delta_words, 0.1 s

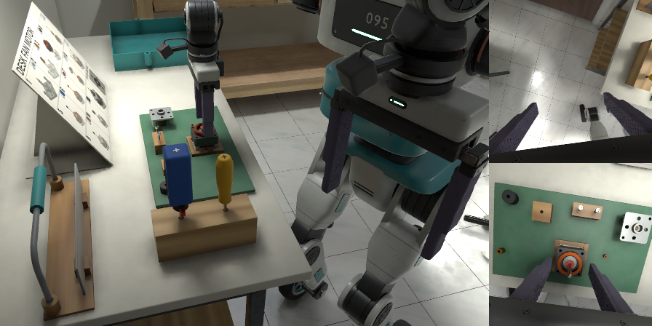R -80 571 908, 0 100 0, -28 0 96, 72. L 165 350 373, 0 100 0, -66 0 75, 128. Base. Camera 652, 2 61 79, 100 -3 0

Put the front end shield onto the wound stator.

R left 11 up 7 away 8 L right 0 B500500500
